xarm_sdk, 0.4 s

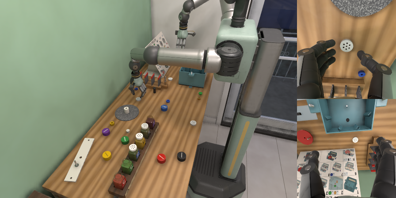R 400 -337 269, 1 0 -100, 0 100 0, 126, tips 0 -75 145, 23 74 147, 0 74 147, -23 74 147. L 622 61 54, -1 0 -100, 100 1 -1, 49, tips 0 34 145, 23 -33 146, 0 -33 147, -23 -34 147. Base. Camera 101 1076 859, 32 -73 -60, -93 -36 -5
right.set_servo_cartesian([399.9, -336.7, 269.0, -179.9, 0.4, 180.0])
right.set_gripper_position(850)
right.move_thumb(0.0, -75.3, 145.1)
right.move_index(23.0, 73.7, 146.7)
right.move_middle(0.0, 73.6, 146.7)
right.move_ring(-23.0, 73.6, 146.7)
left.set_servo_cartesian([622.3, 61.2, 53.8, -179.4, -0.1, 90.3])
left.set_gripper_position(332)
left.move_thumb(0.0, 34.3, 144.9)
left.move_index(23.0, -33.3, 146.3)
left.move_middle(0.0, -32.7, 146.5)
left.move_ring(-23.0, -33.6, 147.0)
base.move(0.0, 0.0, 0.0)

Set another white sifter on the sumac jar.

right.set_servo_cartesian([399.8, -336.3, 269.2, -179.8, 0.5, 180.0])
left.set_servo_cartesian([622.9, 63.3, 53.9, -179.4, -0.1, 90.3])
left.set_gripper_position(336)
left.move_thumb(0.0, 34.7, 144.9)
left.move_index(23.0, -33.5, 147.1)
left.move_middle(0.0, -32.9, 147.0)
left.move_ring(-23.0, -33.4, 146.9)
base.move(-0.1, -0.1, 0.0)
